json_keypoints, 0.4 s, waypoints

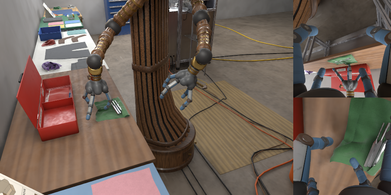R -129 -686 907, -8 -3 -100, 95 29 -8, 70, tips 0 -44 179, 143 0 161, 0 45 178, -143 0 160. L 272 -496 972, -49 -15 -86, 79 -50 -36, 160, tips 0 89 179, 90 0 179, 0 -90 179, -90 0 179. Base. Camera 654 -1505 1599, -42 75 -51, 88 47 -3
{"right": {"points": [-120.1, -682.6, 1026.7, -172.3, -698.9, 910.8, -86.6, -673.2, 903.4], "thumb": [0.0, -44.5, 178.7], "index": [142.6, 0.0, 160.6], "middle": [0.2, 44.9, 178.3], "ring": [-142.8, 0.1, 160.4]}, "left": {"points": [330.7, -477.7, 1075.5, 343.0, -540.7, 940.0, 201.1, -451.4, 1004.8], "thumb": [0.0, 89.4, 178.6], "index": [89.6, 0.1, 178.9], "middle": [0.0, -89.9, 178.7], "ring": [-90.1, 0.0, 179.1]}, "base": [0.0, 0.0, 0.000]}

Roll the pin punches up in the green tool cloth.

{"right": {"points": [-122.0, -684.6, 1021.2, -170.6, -699.8, 905.1, -92.3, -676.4, 898.2], "thumb": [0.0, -39.5, 177.6], "index": [144.6, 0.0, 158.7], "middle": [0.2, 38.9, 177.2], "ring": [-144.4, 0.1, 158.5]}, "left": {"points": [331.0, -477.2, 1075.1, 343.0, -539.9, 939.7, 201.6, -451.3, 1004.4], "thumb": [0.0, 89.6, 178.5], "index": [90.2, 0.1, 178.4], "middle": [0.0, -89.4, 178.5], "ring": [-90.2, 0.0, 178.5]}, "base": [0.1, -0.1, 0.000]}
